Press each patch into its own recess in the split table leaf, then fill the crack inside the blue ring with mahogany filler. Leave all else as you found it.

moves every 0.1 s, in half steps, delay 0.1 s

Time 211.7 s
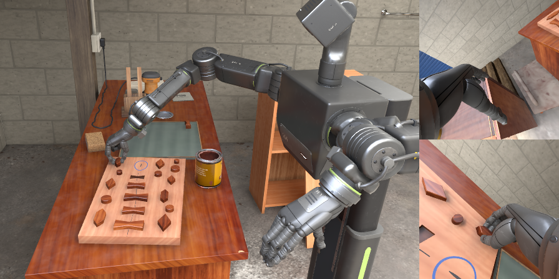C526 R430670548500600500400500492013t512526604i520552605m505551606r491536547l482535543e502599603 L540612380500600500596500527080t513510603i518411604m503410605r489410602l476412586e636568402

R502506502
R502502502
R502500502t501510497i499495498m500493497
Rt500503499i500498499m500498499
R502498502t500499500i500501500m500501500
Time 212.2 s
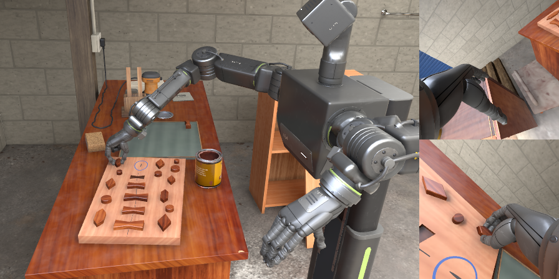C526 R430671549499600500400499492013t512525604i519552605m505551605r491536547l482535543e501599602 L540612380500600500596500527080t513510603i518411604m503410605r489410602l476412586e635567402

Rt500499500i500502500m500502500
Rt500499500i500502500m500502500
Rt500498500i500503500m500503500
Rt500497500i500503500m500503500
Rt500498500m500504500r500500501l500500501
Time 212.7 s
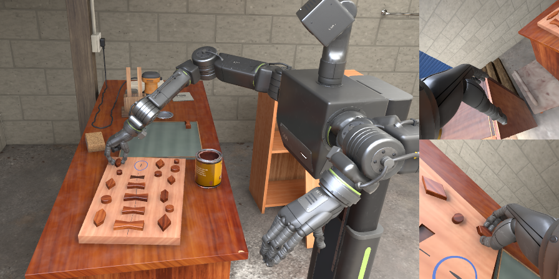C526 R430671549500600500400500492020t512522604i520556605m505555605r491536547l482535543e501599602 L540612380500600500596500527080t513510603i518411604m503410605r489410602l476412586e635567402

R502494500l500499503
R502472502i500501500r500499505l500499502
R509448509500502500500t500497500i500504500m500504500r500499503l501499504
R531444536500508500500t500492501i500509501m500509500l500500503
R559458568500518500500t500486501i500514501m500513500r500500502
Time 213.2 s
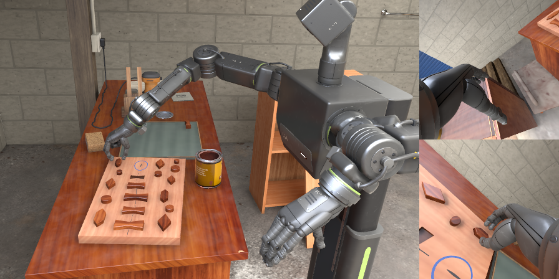C526 R431664550499600500400499493030t512518604i520561605m505561605r492535551l482533547e504597605 L540612380500600500596500527080t513510603i518411604m503410605r489410602l476412586e636567402

R579478592500524498500t500487500i500513500m500513500
R588492603500528498500m500508500l500500501
R593502607500528498500r500500502
R593506607500530500500
R592508605500530500500l501500501
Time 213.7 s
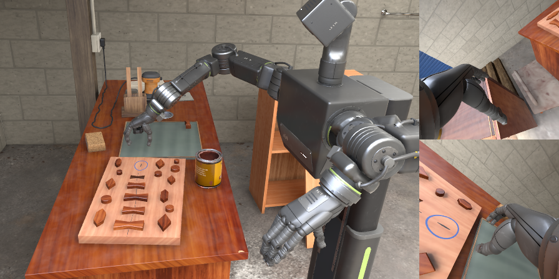C526 R447662569499600500401499511055t512506604i520574605m505573605r492534554l481534549e518598619 L540612381500600500596500527080t513510603i518411604m503410605r489410602l476412586e636567402

R590506605500530498500r500500501
R586506606500532498500
R578506604500538498500r500499501l500499501
R564506597500542498500e588524521
R547504589500546498500
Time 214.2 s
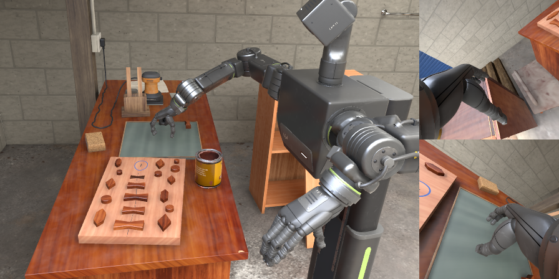C526 R465663591499600499406499535055t512505604i520574605m505573605r492534555l482533550e543604631 L540612381500600500596500527080t513510603i518411604m503410605r489410602l476412586e635567402

R536506579502548498500
R530506576502550498500
R528504576502548500500e529494506
R528504576500548500500e522486504
R530504576500548500500e516478503
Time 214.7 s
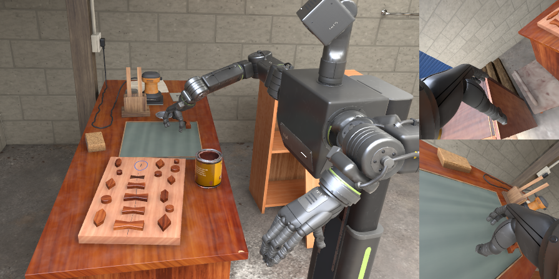C526 R473664610499600499426500568055t512505604i520574605m505573605r492534556l482533550e555606634 L540612381500600500596500527080t513510603i518411604m503410605r489410602l476412586e635567402

R528502574500548500500e512476503
R528502574502548500500e510476503
R528504574502548498500e508478503
R528504574502548498500e504476500 Le498498500
R528502572500548500500e502472498
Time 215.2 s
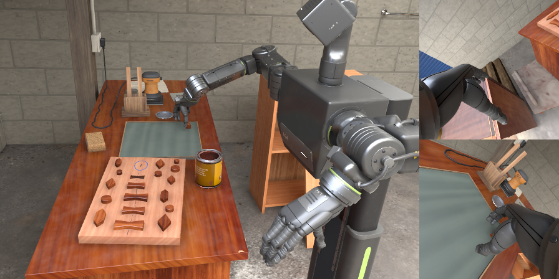C526 R479665626500600499455500590055t512505604i520574605m505573605r492534556l482533550e558601634 L540612381500600500596500527080t513510603i518411604m503410605r489410602l476412586e635567402

R525502568500546500500e502478500
R523500564500542500500e498480498
R520500553502534500500e496482498
R515500539502526500500
R510500521
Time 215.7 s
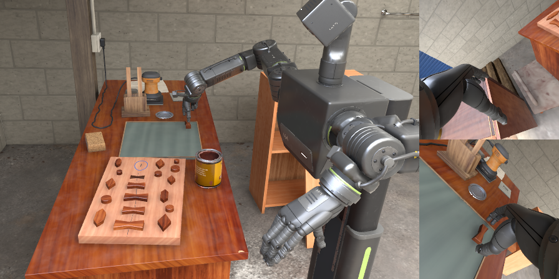C526 R484666639500600500483500599055t512505604i520574605m505573605r492534556l482533550e558596634 L540612381500600500596500527080t513510603i518411604m503410605r489410602l476412586e635567402

hold
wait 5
R502500498
hold
hold
hold
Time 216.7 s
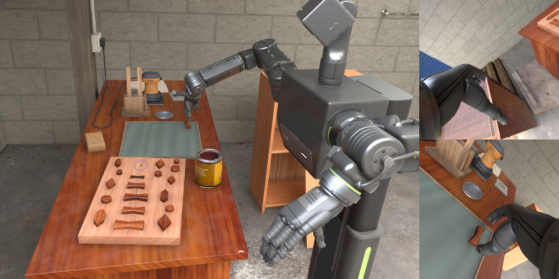C526 R484666640500600500486500599055t512505604i520574605m505573605r492534556l482533550e558596634 L540612381500600500596500527080t513510603i518411604m503410605r489410602l476412586e635567402

R498516500e490492499
R496532500500498500500e480494498
R498538500
R498534500
R500522500
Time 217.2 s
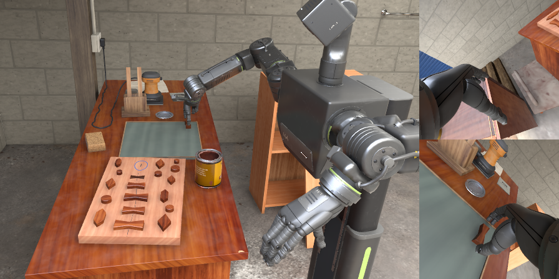C526 R484671640500600500485500599055t512505604i520574605m505573605r492534556l482533550e555595634 L540612381500600500596500527080t513510603i518411604m503410605r489410602l476412586e635567402

R502514500
R502506500
hold
hold
Rt500504500i500497500m500497500
Rt500506500i500495500m500495500
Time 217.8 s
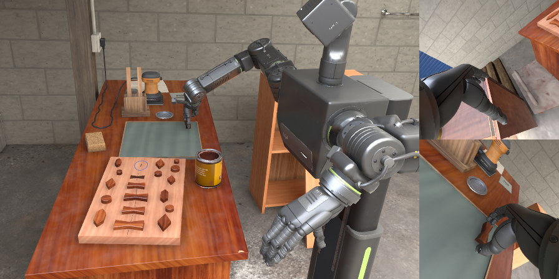C526 R484673640500600500485500599055t512505604i520574605m505573605r492534556l482533550e554596634 L540612381500600500596500527080t513510603i518411604m503410605r489410602l476412586e635567402

Rt500506500i500495500m500495500
Rt500505500i500495500m500495500
Rt500504500i500495500m500495500
Rt500504500i500495500m500495500
Rt500499500i500498500m500499500
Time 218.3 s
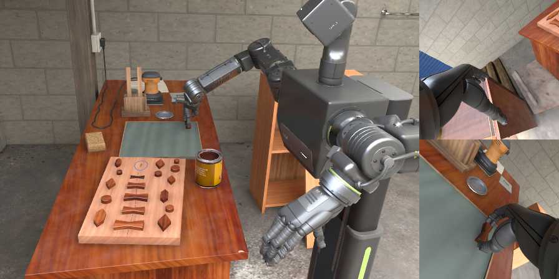C526 R484673640500600500485500599042t512512604i520566605m505566606r492534556l482533550e554596634 L540612381500600500596500527080t513510603i518411604m503410605r489410602l476412586e635567402

Rt501505500m500498499l500500499
Rt501510499i500497500m500497499r500500498l501500498
Rt501514498i500496499m500495498
R502496500i500495499r500500497l501500498
R502478500i499493499m500493498l501500498
R502456496500498500500m500493499r500500498e510480499
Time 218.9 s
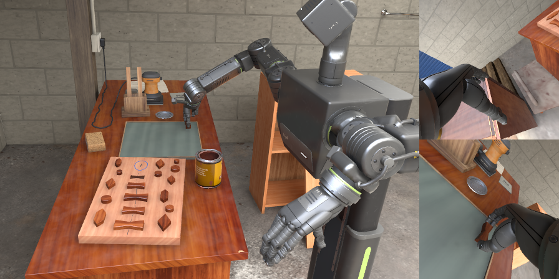C526 R484673640500600500485500599040t513514604i520566605m505566605r492533553l483533548e554596634 L540612381500600500596500527080t513510603i518411604m503410605r489410602l476412586e635567402

R496436480500488500500r500500498l500500498e510468497
R491430459500478500500r500500498l500500498e510466497
R483448437500466500500e504476498
R478472423500458500500r500500498l500500498
R476492418500454500500
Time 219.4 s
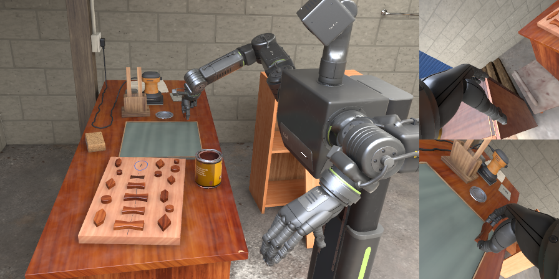C526 R482662635500600500474500597039t513513604i519565605m505565605r492533551l482533545e556591633 L540612381500600500596500527080t513510603i518411604m503410605r489410602l476412586e635567402

R475498416500452500500
R475500416500452500500r500501499l500501499
R477500413498452500500
R477500413498452500500
R477498413498452500500
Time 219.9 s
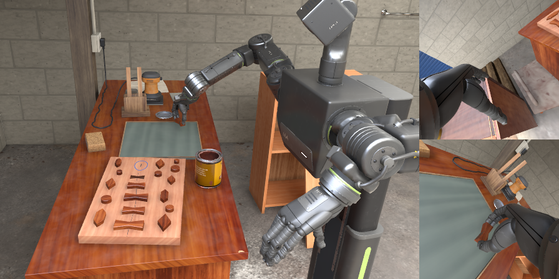C526 R476661615500600500439500580039t513513604i519565605m505565605r492534549l482534544e552592633 L540612381500600500596500527080t513510603i518411604m503410605r489410602l476412586e635567402

R475500414500452500500r500501499l500501499
R475500414500452500500
R475500416500452500500
R477500413498452500500
R474500404498454500500r499501499
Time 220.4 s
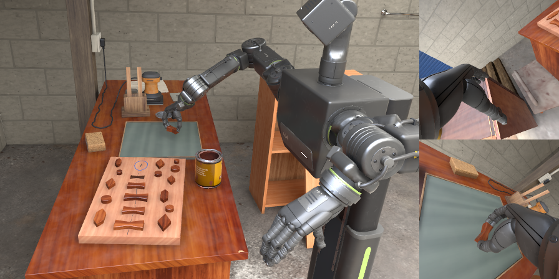C526 R471661598500600501417500556039t513513604i519565605m505565605r492535548l482535543e546596632 L540612381500600500596500527080t513510603i518411604m503410605r489410602l476412586e635567402

R470498394498456502500
R467500382498462502500
R464500374498468502500
R464500370500472500500
R464498368500474500500
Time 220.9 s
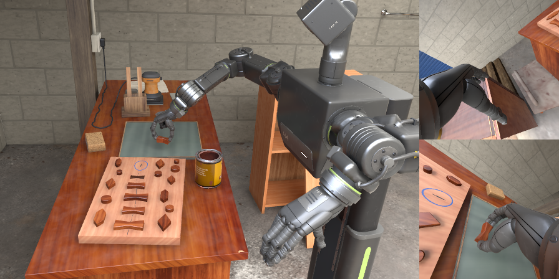C526 R464661574500600500404500528039t513513604i519565605m505565605r491536547l482535542e533605628 L540612381500600500596500527080t513510603i518411604m503410605r489410602l476412586e635567402

R464498368500474500500e404552429
R464500368498474500500e408534425
R464500368498474502500t499513498i500494499e409512419
R466500372498476502500e413488416
R469510390500480502500e426480422
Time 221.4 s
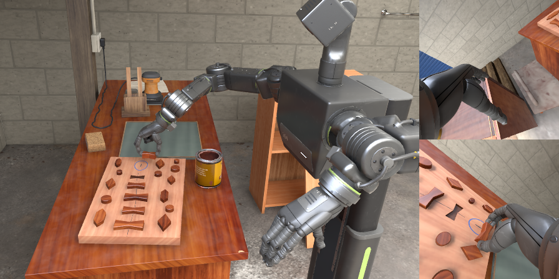C526 R456661546501600500400501508039t512513604i520565605m505565605r491536547l482535542e512615613 L540612380500600500596500527080t513510603i518411604m503410605r489410602l476412586e635567402

R475522414500486502500e443480434
R486532445e464494453
R494534468498496500500t502512499e480502469
R497524488e493508487
hold
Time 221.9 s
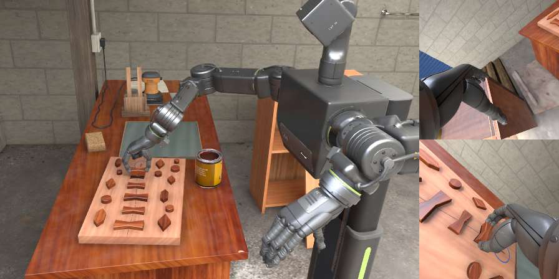C526 R450666528500600501400500498039t511513604i520565605m505565605r491536547l482535542e500612599 L540612380500600500596500527080t513510603i518411604m503410605r489410602l476412586e635567402

hold
R502500502
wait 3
R502498504
hold
R502498504
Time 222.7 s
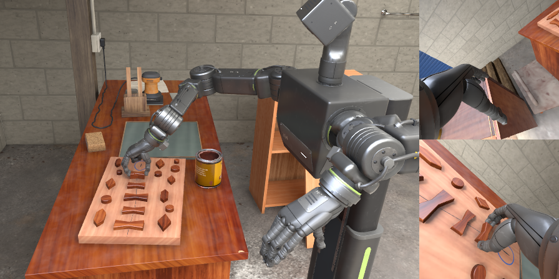C526 R450668527500600500400500498039t512513605i520565605m505565605r491536547l482535542e500613599 L540612380500600500596500527080t513510603i518411604m503410605r489410602l476412586e635567402

hold
hold
R499500508
R495502514
hold
R499502508
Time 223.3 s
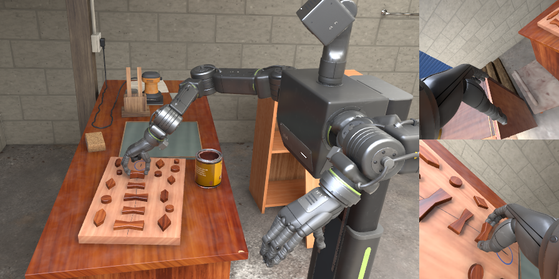C526 R450668529500600500400500498039t512513605i520565605m505565605r491536547l482535542e501613600 L540612380500600500596500527080t513510603i518411604m503410605r489410602l476412586e635567402

R500504504
R502506502t502513498
R502506502
R502506502
hold
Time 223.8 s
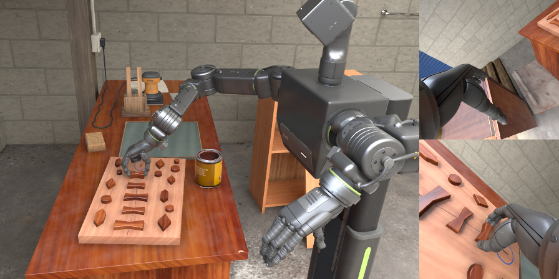C526 R449669529500600500400500498039t513513605i520565605m505565605r491536547l482535542e501614600 L540612380500600500596500527080t513510603i518411604m503410605r489410602l476412586e635567402

hold
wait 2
Lr500501500
Li501500500m501500500r500517501l501507503
Li502500500r501544490l503531505
Lm502500500r502553464l506551488
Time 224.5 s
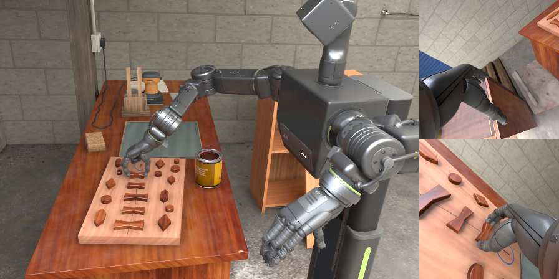C526 R449670529500600500400500498039t513513605i520565605m505565605r491536547l482535542e501614600 L540612380500600500596500527080t513510603i518411604m504410605r490421603l477417588e635567402

Lr502536457l505545464
Ll505522461
Ll501503477
Ll500499493
R502500500 Lr500500496l500500497
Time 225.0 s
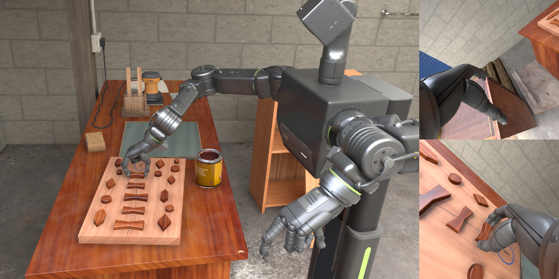C526 R449670529500600500400500498039t513513605i520565605m505565605r491536547l482535542e501614600 L540612380500600500596500527080t513511603i520411604m505410605r492467560l483467552e635567402

R502504500 Lr500500498
R502508502 Lr500500498l500500499
R502508502 Lr500500499
R502506502
R502502502t500513498
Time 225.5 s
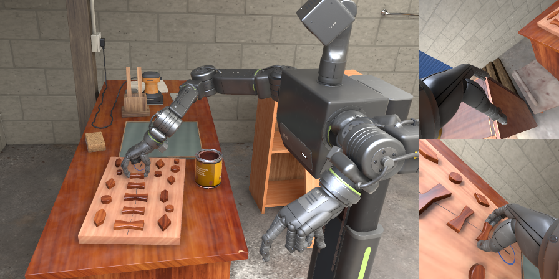C526 R449671529500600500400500498039t513513605i520565605m505565605r491536547l482535542e501614600 L540612380500600500596500527080t513511603i520411604m505410605r492467557l482467550e635567402

R502498502t500510499i500496500m500495500 Lr500499499
Rt500503500i500498500m500498500
Rt500499500i500501500m500501500
Rt500499500i500501500
Rt500498500i500502500m500502500
Rt500498500i500502500m500502500
Rt500496500i500504500m500504500
Ri500502500
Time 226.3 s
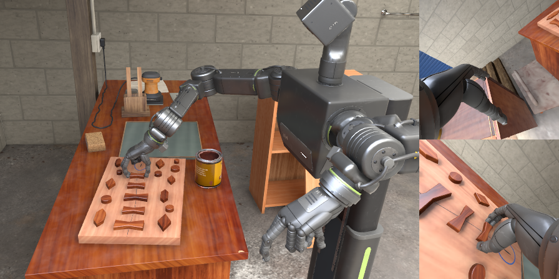C526 R449671529500600500400500498046t513510605i520569605m506569606r491536547l482535542e501614600 L540612380500600500596500527080t513511603i520411604m505410605r492466556l482467550e635567402

Rr500500501l500500501
hold
R502494500
R502470500
R502446502r500500501l501499502
R500450502r500499504l501499503
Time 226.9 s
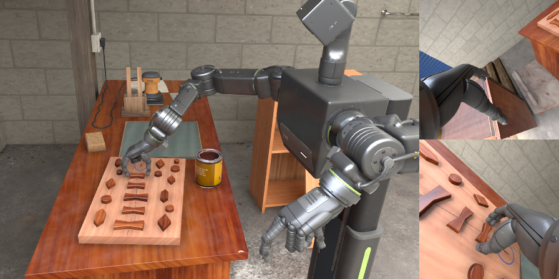C526 R449667529500600500400500498050t513507605i520570605m506571606r491536548l482534544e501613600 L540612380500600500596500527080t513511603i520411604m505410605r492466556l482467550e635567402

R502472502l500500503
Rt500501500r500500503l500500503
Rr500500503
Rr500500502
R502496502l500500501 L502498502
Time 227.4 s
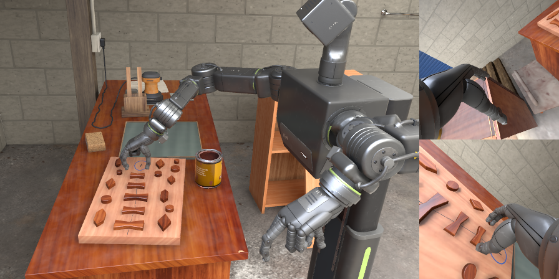C526 R449663529500600500400500498050t513508605i520570605m506571606r491535553l482534548e501612601 L540612380500600500596500527080t513511603i520411604m505410605r492466556l482467550e635567402

R502488502r500500501l500500501e498486500 L502488502e500494498
R502472502e498470498 L502472502e500478498
R502456502e498454498 L502454502e498460498
R502442502r500499501l501500501e498446500 L502440502e498448500
R502438502e500446500 L502438502e498448500
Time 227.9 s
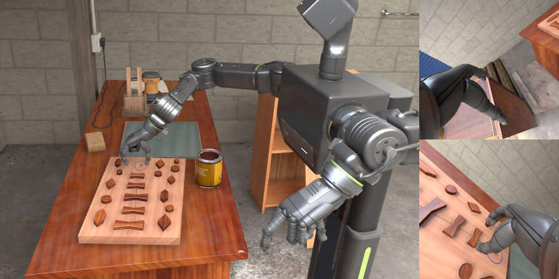C526 R450657529500600500400500498050t513508605i520570605m506571606r491535555l482534549e501605601 L540606380500600500596500527080t513511603i520411604m505410605r492466556l482467550e635562402

R500442502e500448500 L502442502e498450498
R500446502l500499500e500448498 L502446502e500450498
R502452502e500450498 L502452502e500448498
R502466502l500499500e500458498 L502466502e500452498
R502482502
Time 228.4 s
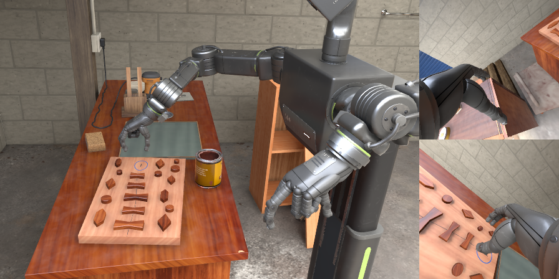C526 R449645529500600500400500498050t513508605i520570605m506571606r491534555l482533550e501594601 L540595380500600500596500527080t513511603i520411604m505410605r492466556l482467550e636550402

hold
hold
hold
hold
hold
B501497498
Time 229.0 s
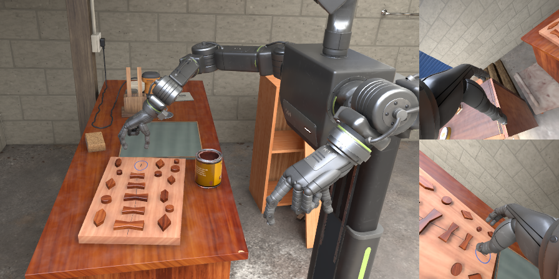C526 R449645529500600500400500498050t513508605i520570605m506571606r491534555l482533550e501593601 L540594380500600500596500527080t513511603i520411604m505410605r492466556l482467550e635549402

B503488491
B507474480
B510459470
B512448462
B513442457
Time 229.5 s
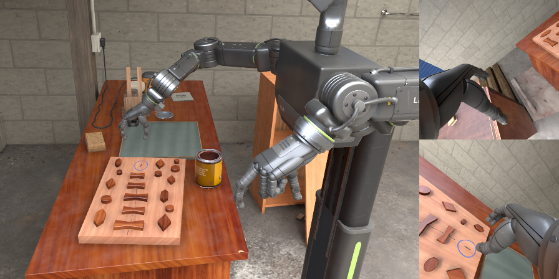C526 R445644549500600500400500504050t513508605i520570605m506571606r491534555l482533550e501593614 L526595394500600501598500520080t513511603i520411604m505410605r492466556l482467550e625549409

B513441455
B513444458
B511452464
B509463472
B506477482
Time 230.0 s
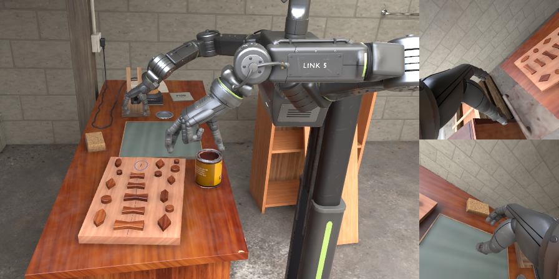C526 R439645598500600499402500519050t513508605i520570605m506571606r491534555l482533550e504593654 L496594434500600500600500506080t513511603i520411604m505410605r492466556l482467550e596549432

hold
B500498498
hold
B501498499
B501497498
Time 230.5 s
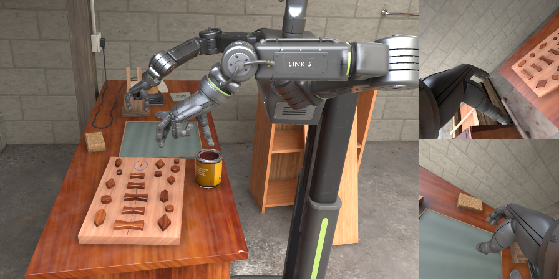C526 R439644604500600500402500521050t513508605i520570605m506571606r491534555l482533550e506593662 L492594438500600500600500504080t513511603i520411604m505410605r492466556l482467550e590549437

B501495496
B501495496
B502494496
B502493495
B502493494
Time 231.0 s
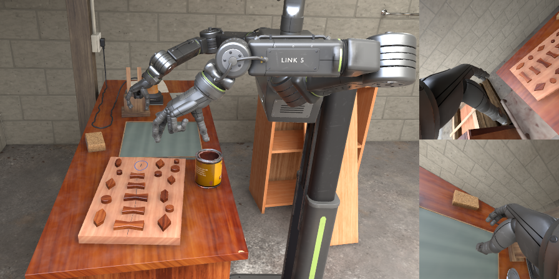C526 R439645609500600500403500523050t513508605i520570605m506571606r491534555l482533550e506593665 L490594443500600500600500502080t513511603i520411604m505410605r492466556l482467550e588549439

B502492494
B502491494
B503490493
B503491492
B503490492
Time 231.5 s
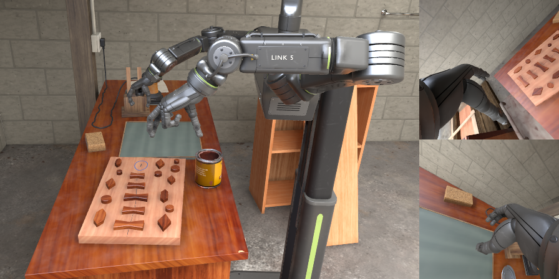C526 R439645617500600500403500525050t513508605i520570605m506571606r491534555l482533550e508593671 L486594449500600500600500500080t513511603i520411604m505410605r492466556l482467550e584549444

B502490492
B503489492
B503489492
B503489492
B502489492
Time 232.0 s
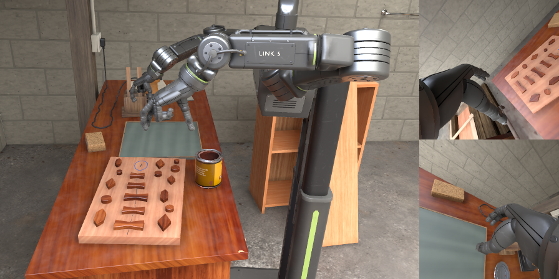C526 R439645626500600500404500528050t513508605i520570605m506571606r491534555l482533550e509593678 L481594457500600500600500497080t513511603i520411604m505410605r492466556l482467550e579549449

B503489492
B503490492
B503490492
B502490493
B502490493
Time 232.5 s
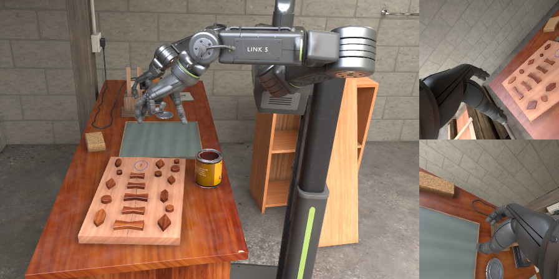C526 R440645636500600500405500531050t513508605i520570605m506571606r491534555l482533550e511593686 L477594466500600500600500494080t513511603i520411604m505410605r492466556l482467550e575549454

B502491493
B503492493
B502493494
B502493495
B502493496
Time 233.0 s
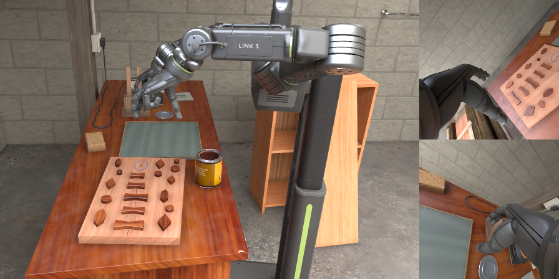C526 R440645643500600500406500533050t513508605i520570605m506571606r491534555l482533550e513593692 L473594472500600500600500492080t513511603i520411604m505410605r492466556l482467550e571549459

B502494496
B501496496
B501497497
B501497498
hold
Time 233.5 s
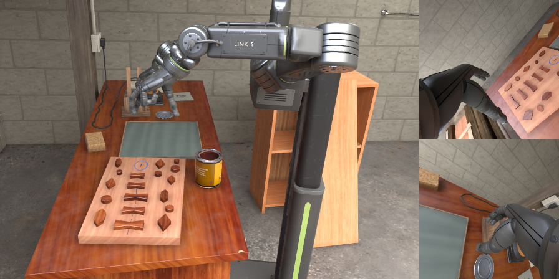C526 R441645648500600500406500534050t513508605i520570605m506571606r491534555l482533550e515593696 L471594476500600500600500490080t513511603i520411604m505410605r492466556l482467550e568549462

hold
hold
hold
hold
hold
hold
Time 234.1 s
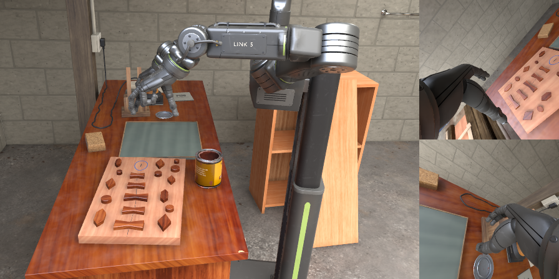C526 R441645648500600500406500534050t513508605i520570605m506571606r491534555l482533550e515593696 L471594477500600500600500490080t513511603i520411604m505410605r492466556l482467550e568549462

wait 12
R519492517500496500500
R537486536500490500500
R559476558500486500500
R573470574500482500500
R582468583500480500500
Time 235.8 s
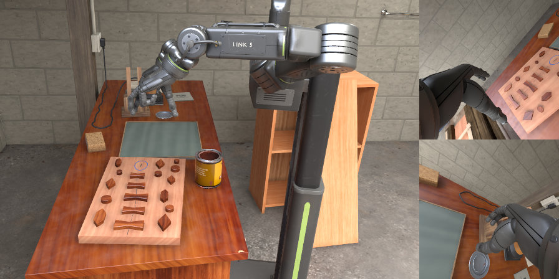C526 R445643653500600500405500530050t513508605i520570605m506571606r491534555l482533550e521591700 L471594476500600500600500490080t513511603i520411604m505410605r492466556l482467550e568549462

R584468584500480500500
R584468582500480500500
R584466582500484500500
R584466582499494498500
R584466584499506498500
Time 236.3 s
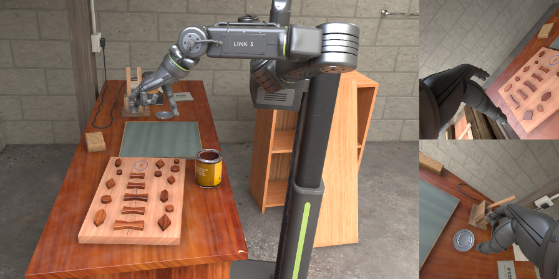C526 R463636670499600500401499516050t513508605i520570605m506571606r491534555l482533550e549585709 L471594477500600500600500490080t513511603i520411604m505410605r492466556l482467550e568549462

R584466582499518498500
R584466584500528500500
R584466582500534500500e604486481
R584468582500538500500
R579470577499538498500
